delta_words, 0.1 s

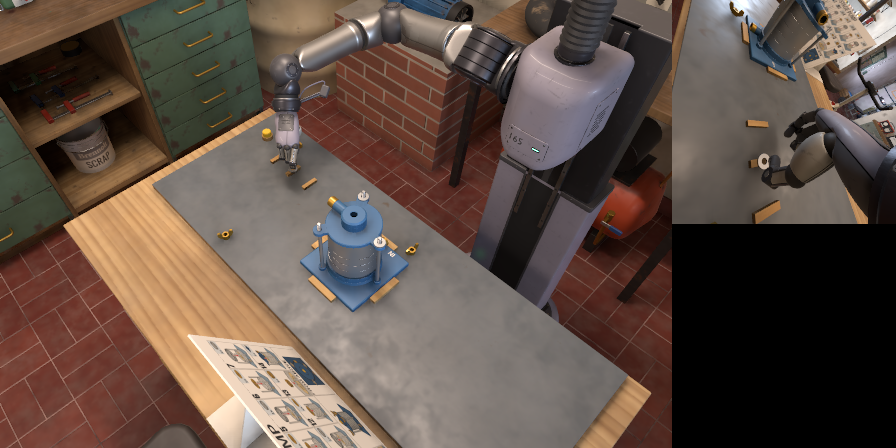R -118 832 856, 2 100 0, -5 0 -100, 19, tips 14 17 91, 14 62 91, 5 36 63, -9 34 55. Base. Camera 1755, -2 78 62, 100 3 0

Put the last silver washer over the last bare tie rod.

R left 12 down 13 away 17 cw 4 tipleft 1 open 1t500500500i500500500m500500500r500501499 B500500500
